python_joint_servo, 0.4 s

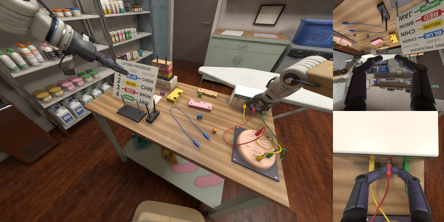R joints 106 28 -120 58 -57 -2 -127, 631 -390 45, 47 -17 -87, -34 -94 0, 5, tips 0 -10 145, 0 12 146. L joints 130 55 -90 109 -66 17 25, 473 223 293, 53 -49 -70, 68 73 0, 27, tips 0 22 146, 0 -21 147. Torso joints 406. Base. Camera 113 13 460, 72 10 -69, 14 -99 0
right.servo_j([1.853, 0.490, -2.092, 1.011, -0.993, -0.027, -2.215])
right.gripper.move(0.005)
right.move_thumb(0.000, -0.010, 0.145)
right.move_index(0.000, 0.012, 0.146)
left.servo_j([2.275, 0.966, -1.567, 1.908, -1.151, 0.291, 0.434])
left.gripper.move(0.027)
left.move_thumb(0.000, 0.022, 0.146)
left.move_index(0.000, -0.021, 0.147)
torso.move(0.406)
base.move(0.000, 0.000, 0.000)

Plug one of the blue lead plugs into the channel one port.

right.servo_j([1.837, 0.461, -2.103, 0.933, -0.977, 0.007, -2.245])
right.gripper.move(0.000)
right.move_thumb(0.000, 0.017, 0.130)
right.move_index(0.000, -0.028, 0.119)
left.servo_j([2.273, 0.963, -1.569, 1.902, -1.149, 0.291, 0.431])
left.move_index(0.000, -0.022, 0.147)
